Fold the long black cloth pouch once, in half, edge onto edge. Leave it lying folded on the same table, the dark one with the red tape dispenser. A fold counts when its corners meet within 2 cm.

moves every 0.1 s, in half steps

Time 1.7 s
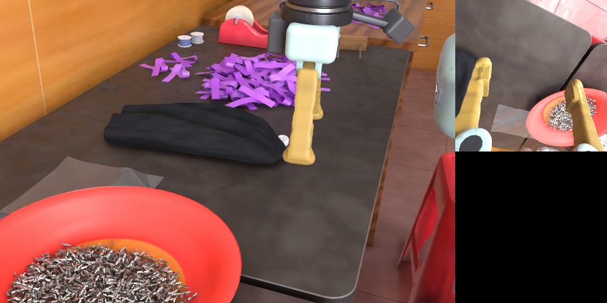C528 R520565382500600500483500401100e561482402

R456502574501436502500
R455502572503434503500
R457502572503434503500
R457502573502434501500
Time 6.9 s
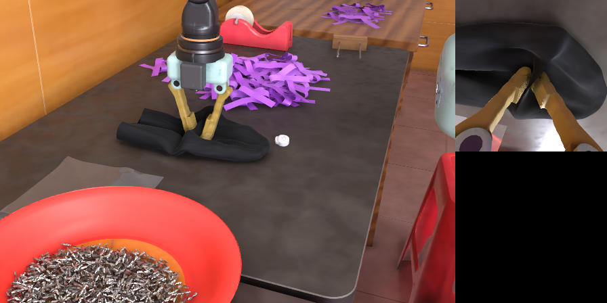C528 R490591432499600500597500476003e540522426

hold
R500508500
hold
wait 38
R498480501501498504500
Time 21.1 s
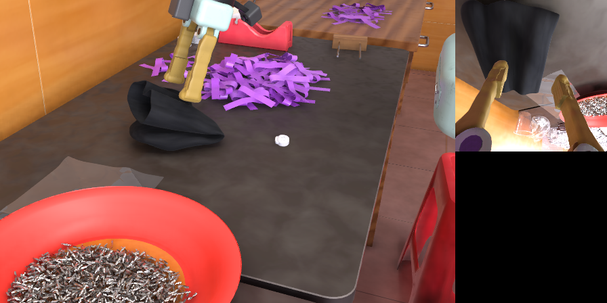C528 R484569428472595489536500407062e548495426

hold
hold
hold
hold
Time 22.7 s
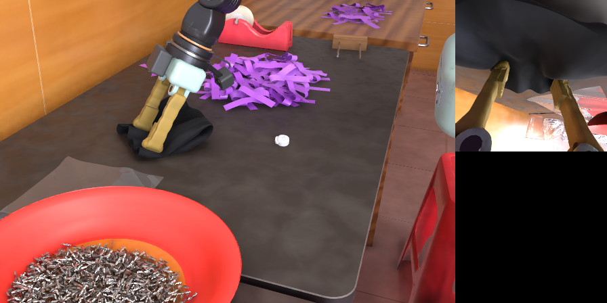C528 R470589428455588485532500405059e541514429

R500512500
hold
hold
R500492500
R502476501
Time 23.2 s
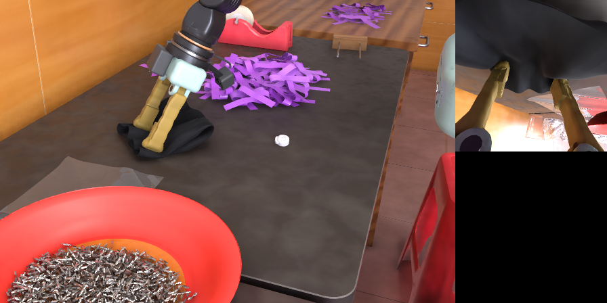C528 R471589428455588485532500405059e541513429

R510472505501500496500
R519482509502500493500
R522496510502500493500
R522506510502500493500
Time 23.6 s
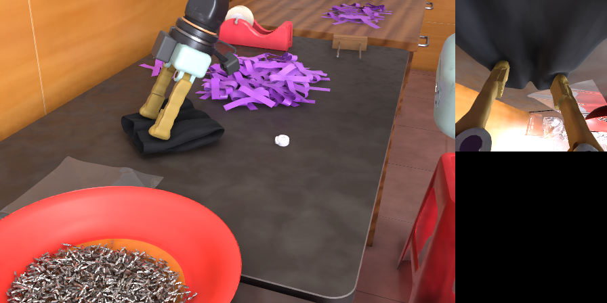C528 R474585430458590486532500405059e542508429

R517516507502500493500
R514522506503500495500
R510524505503500495500
R507522504
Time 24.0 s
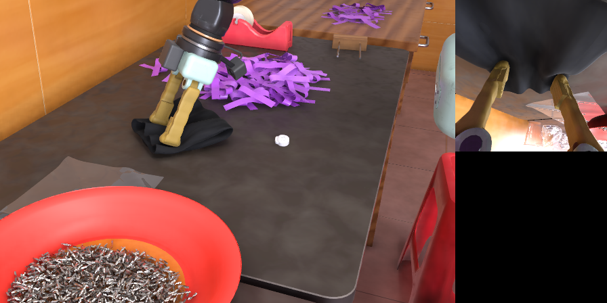C528 R477589431462592488532500405059e542509430

R504516501
R502510501499500498500
hold
hold
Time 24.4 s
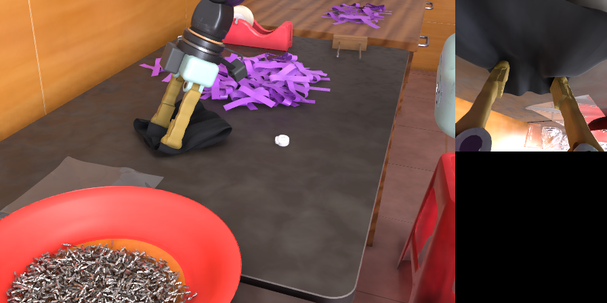C528 R477589432462592487532500405059e542510430

hold
R502510499501500498490
R502510499501500498490
R500510500499500498490
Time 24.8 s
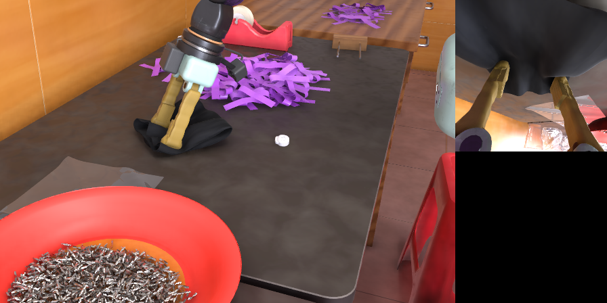C528 R477589432463592488531500405056e542510430

hold
R502510499500500500490
R502510499500500500490
R500510500499500498490
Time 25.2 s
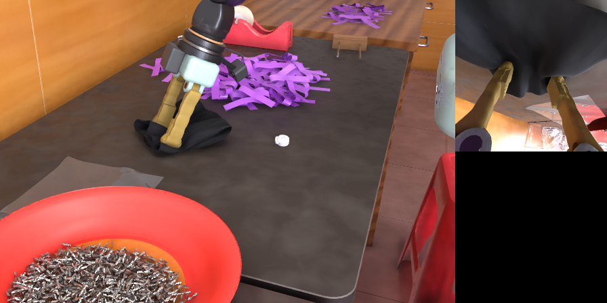C528 R477589432462592488531500405049e542509430

hold
hold
R500510500500498500490
R500510500500498500490
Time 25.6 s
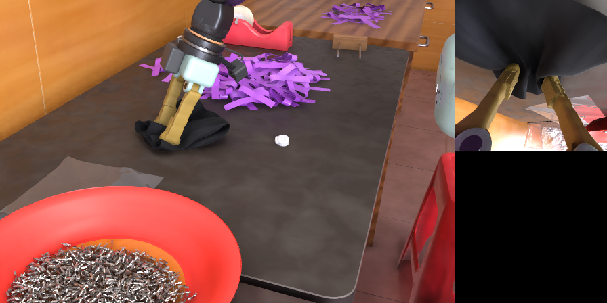C528 R477589432462592487532500405031e542510430

R500510500499500498490
R500510500499500498490
R500510500500500500490
R500508500500500500490
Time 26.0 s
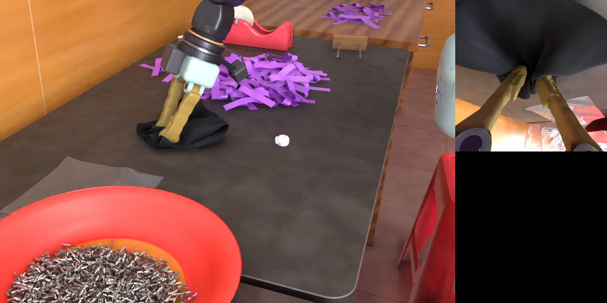C528 R477590432462592487532500405013e542510430

R500508500499500498493
R498508501499500498493
hold
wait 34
R500504500500500500539
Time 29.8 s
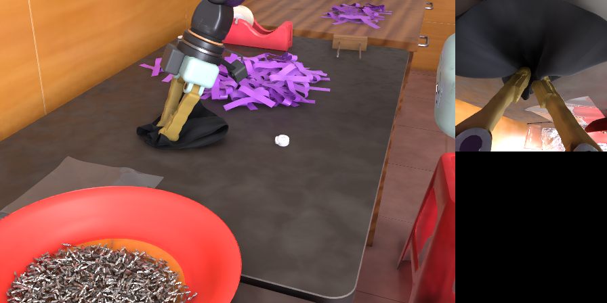C528 R477590432463592487532500405004e542510430

hold
R498502499
R498500499
R500498500
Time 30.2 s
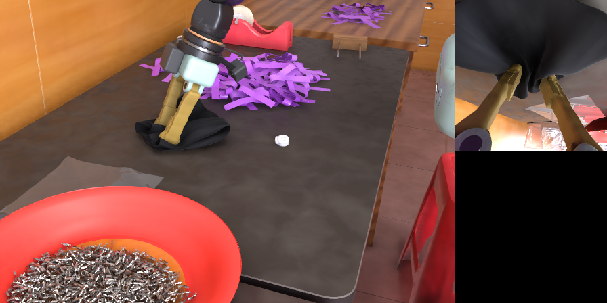C528 R477589432463592487532500405040e542510430

R500494500
R500480500
R500466500
R502452499
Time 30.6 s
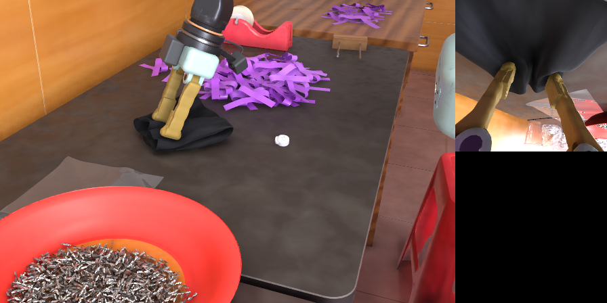C528 R477585432463592487532500405044e543507430

R502444501
R510430505501500498500
R517424509
R514448506501500498500
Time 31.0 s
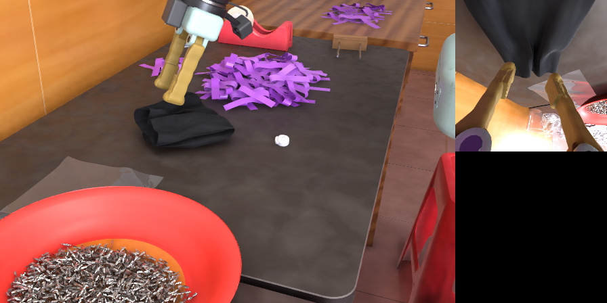C528 R479571433464592488532500405044e547497429

hold
hold
hold
hold
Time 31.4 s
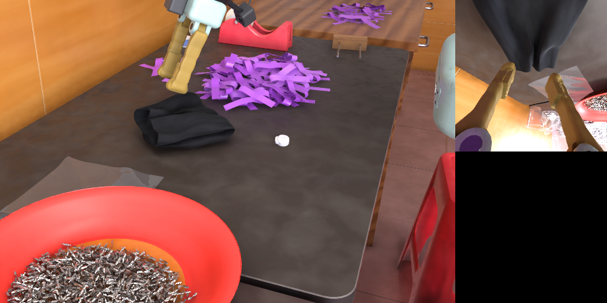C528 R480569433464593488532500405044e547496429

R501498510511476501492
R500498521524452503500
R500500527528442504500
R499500525528442504500
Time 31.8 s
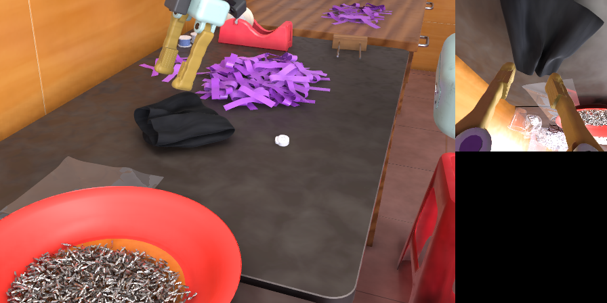C528 R480568436466594491557513419044e547497430

R499498525528442502500
R501498525528442502500
R499500525527442500500
R499500525527442500500
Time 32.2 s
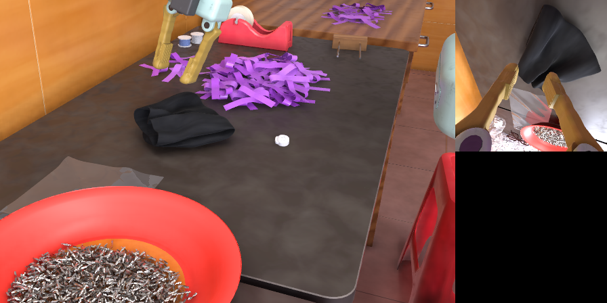C528 R480568442468595496585527454036e546499431

R499500525527440498500
R501498525527440498500
R501498525524440497500
R499498525524440497500
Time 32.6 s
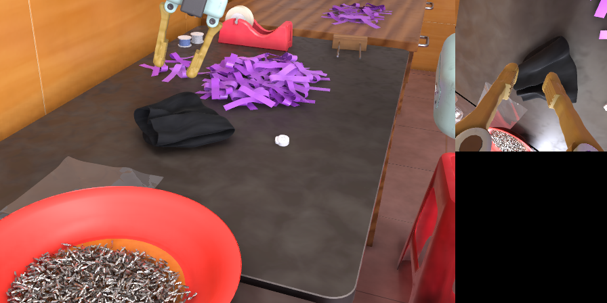C528 R480568447470595500595530501036e546502433

R499498525524440495500
R501500523522444496500
R500500515513466496500
hold
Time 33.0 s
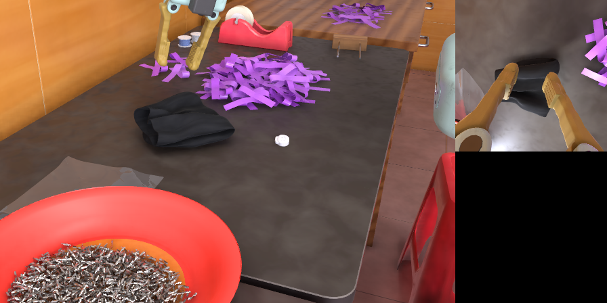C528 R480568452473596503589524540036e544506434

R500500500
hold
hold
R528518489492494494506
